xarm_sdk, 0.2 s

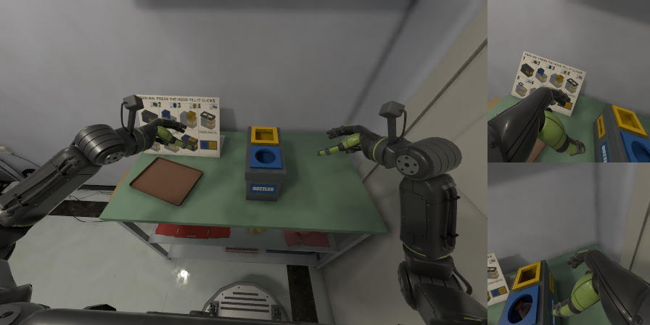R 499 -228 316, 41 65 -65, 85 -52 1, 85, tips 15 -3 125, 24 96 125, 6 97 125, -10 40 66, -21 39 59. L 511 211 311, 38 -67 -63, -87 -49 -1, 85, tips 15 3 124, 24 -97 125, 6 -96 125, -10 -40 66, -21 -39 59. Base. Head 3 47. Camera 101 5 643, 68 3 -73, 5 -100 0
right.set_servo_cartesian([499.0, -227.7, 315.6, 179.1, -49.8, 59.0])
right.set_gripper_position(751)
right.move_thumb(15.1, -3.3, 124.6)
right.move_index(24.0, 96.1, 125.4)
right.move_middle(6.3, 96.9, 125.5)
right.move_ring(-10.0, 40.3, 65.8)
right.move_little(-21.3, 39.0, 59.2)
left.set_servo_cartesian([510.6, 211.3, 310.9, -179.5, -50.9, -60.9])
left.set_gripper_position(751)
left.move_thumb(14.8, 3.2, 124.2)
left.move_index(23.9, -96.9, 125.4)
left.move_middle(6.5, -96.3, 125.4)
left.move_ring(-9.9, -40.3, 65.7)
left.move_little(-21.3, -38.8, 59.5)
base.move(0.0, 0.0, 0.0)
head.move(2.9, 47.0)

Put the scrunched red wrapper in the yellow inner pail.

right.set_servo_cartesian([499.3, -227.8, 315.5, 179.1, -49.8, 59.0])
right.set_gripper_position(752)
right.move_thumb(15.2, -3.2, 124.7)
right.move_index(24.0, 96.3, 125.3)
right.move_middle(6.2, 96.7, 125.3)
right.move_ring(-10.1, 40.2, 65.8)
right.move_little(-21.0, 39.0, 59.3)
left.set_servo_cartesian([500.7, 227.1, 313.2, -179.8, -50.3, -58.9])
left.move_thumb(15.0, 2.3, 124.2)
left.move_index(23.8, -97.1, 125.4)
left.move_middle(6.5, -96.5, 125.3)
left.move_ring(-9.9, -40.2, 65.6)
left.move_little(-21.0, -38.9, 59.1)
